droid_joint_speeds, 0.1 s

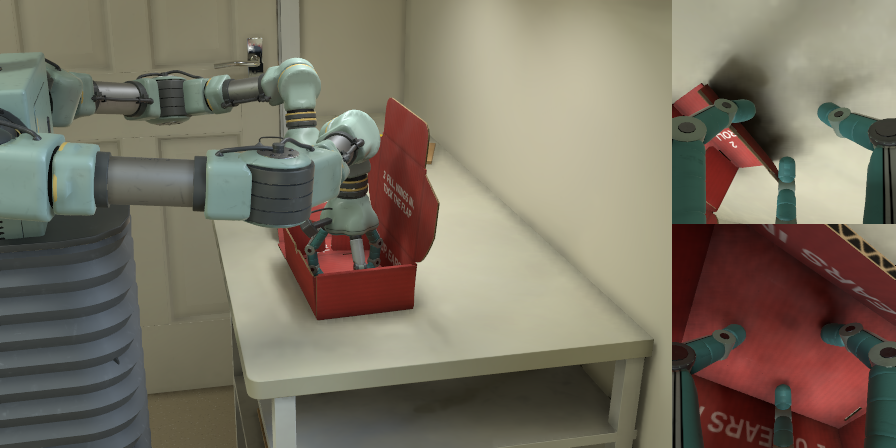R joints 85 11 -90 75 -128 106 118, 553 -18 17, 0 1 -100, -5 100 1, 77, tips 0 -48 147, 41 22 146, -40 22 146. L joints 67 48 -59 87 -128 112 91, 539 278 39, 2 -31 -95, -5 95 -31, 67, tips 0 43 147, 37 -16 146, -36 -17 146. Torso joints 336. Base. Camera 255 -1328 641, 19 91 -37, 98 -21 0

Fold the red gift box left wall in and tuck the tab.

[0.00, 0.00, 0.00, 0.02, 0.00, 0.00, 0.01, 0.42, 0.000, 0.000, 0.000, 0.000, 0.000, 0.000, -0.010, 0.007, 0.006, -0.16, -0.07, 0.20, 0.05, 0.17, -0.15, 0.14, 0.50, 0.000, 0.000, 0.000, 0.014, -0.008, -0.005, 0.000, 0.000, 0.000, 0.000, -0.001, 0.000, -0.01]
